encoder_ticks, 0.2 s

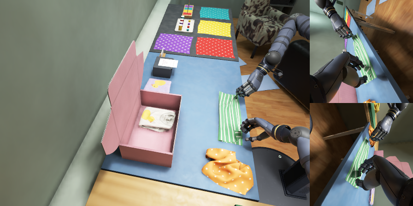R joints 40 79 -74 142 31 -31 -15, 380 -185 854, 60 -5 -80, 8 100 0, 27, tips 15 26 124, 21 67 125, 4 68 125, -12 68 122, -27 70 109. L joints 51 60 -85 142 20 -49 -3, 381 97 854, 60 4 -80, -6 100 0, 26, tips 15 -26 124, 21 -68 125, 4 -67 126, -12 -68 122, -28 -70 109. Torso joints 656. Base. Camera 688 649 1588, 14 -66 -73, -98 -19 -1
2500,2949,1211,3663,2396,1691,1874,27,15,26,124,21,67,125,4,68,125,-12,68,122,-27,70,109,2626,2726,1085,3667,2280,1491,2017,26,15,-26,124,21,-68,125,4,-67,126,-12,-68,122,-28,-70,109,656,0,0,2048

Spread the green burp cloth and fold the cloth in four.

2589,2943,1204,3640,2646,1653,1750,27,15,26,124,21,67,125,4,68,126,-12,68,122,-27,70,109,2705,2726,1089,3646,2470,1494,1982,26,15,-26,124,21,-67,125,4,-67,126,-12,-67,122,-28,-70,109,656,0,0,2048
